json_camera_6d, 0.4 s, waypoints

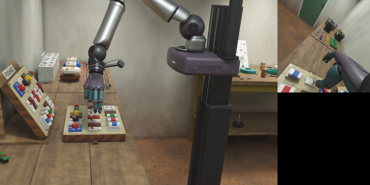R -162 59 1217, -6 98 18, 9 18 -98, 69, tips 15 5 125, 23 89 125, 7 89 125, -10 40 66, -22 39 59. Base. Camera 559, 6 -96 -28
{"arm": {"position": [-0.162, 0.059, 1.217], "rotation": [0.995, 0.040, 0.095, 0.086, 0.184, -0.979], "gripper": 0.069, "thumb": [0.015, 0.005, 0.125], "index": [0.023, 0.089, 0.125], "middle": [0.007, 0.089, 0.125], "ring": [-0.010, 0.040, 0.066], "little": [-0.022, 0.039, 0.059]}, "base": [0.000, 0.000, 0.000]}

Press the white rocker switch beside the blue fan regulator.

{"arm": {"position": [-0.069, 0.014, 1.214], "rotation": [0.997, 0.077, -0.031, -0.049, 0.240, -0.970], "gripper": 0.070, "thumb": [0.015, 0.004, 0.125], "index": [0.023, 0.090, 0.125], "middle": [0.007, 0.089, 0.125], "ring": [-0.010, 0.040, 0.066], "little": [-0.021, 0.039, 0.059]}, "base": [0.000, 0.000, 0.000]}
